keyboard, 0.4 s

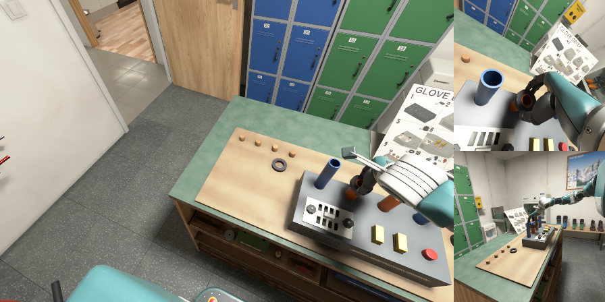R 376 506 281, 2 100 4, 63 -5 78, 47, tips 14 15 124, 24 77 125, 6 77 125, -10 43 56, -22 41 51. Base. Camera 663, 0 79 62, 100 0 0

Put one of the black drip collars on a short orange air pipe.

> d1 f29 k2 j2 x15
